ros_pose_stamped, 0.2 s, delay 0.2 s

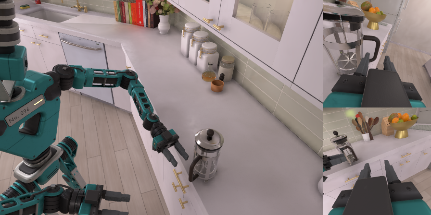R 565 -96 159, 88 43 -21, 44 -90 -1, 43. L 631 174 111, 85 -48 -21, -49 -87 0, 43. Camera 819 -361 814, -35 70 -62, 90 44 0
right_pose: {position: {x: 0.5649, y: -0.0963, z: 0.1592}, orientation: {x: -0.758, y: -0.171, z: -0.613, w: 0.145}}
right_gripper: {position: 0.0433}
left_pose: {position: {x: 0.6314, y: 0.1737, z: 0.1114}, orientation: {x: 0.752, y: -0.194, z: 0.610, w: 0.160}}
left_gripper: {position: 0.0433}

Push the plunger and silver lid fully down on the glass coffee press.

right_pose: {position: {x: 0.5652, y: -0.0961, z: 0.1592}, orientation: {x: -0.758, y: -0.171, z: -0.613, w: 0.145}}
left_pose: {position: {x: 0.6582, y: 0.1593, z: 0.1049}, orientation: {x: 0.752, y: -0.194, z: 0.609, w: 0.159}}
